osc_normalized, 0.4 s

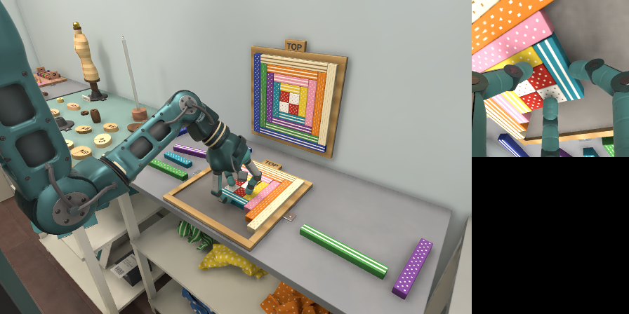R 418 113 35, 18 9 -98, -84 53 -10, 45, tips 0 -30 153, 27 16 153, -26 15 153. Base. Camera 216 -421 472, 31 80 -52, 93 -38 -3

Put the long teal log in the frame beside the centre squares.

[-0.037, -0.008, 0.041, 0.000, 0.000, 0.000, 0.42, 0.000, 0.000, 0.000, -0.002, -0.002, -0.002, 0.000, 0.000, 0.000, 0.000, 0.000, 0.000]
